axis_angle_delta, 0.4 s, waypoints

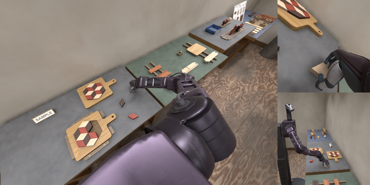R 496 -316 20, 0 0 -100, 99 -12 0, 21, tips 14 15 91, 14 61 92, 5 36 58, -8 34 52, -18 34 47. Base. Head -40 57. Camera 104 -48 704, 41 -34 -84, -64 -77 0

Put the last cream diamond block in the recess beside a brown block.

position: -1.0 4.4 2.7; rotation: 0.03 -0.01 1.00 16.9; gripper: 0.6; thumb: 0.0 0.7 -0.2; index: 0.1 -0.9 -0.3; middle: 0.0 0.0 -0.3; ring: 0.0 0.0 -0.3; little: 0.0 0.1 -0.3
head: 0.1 0.0
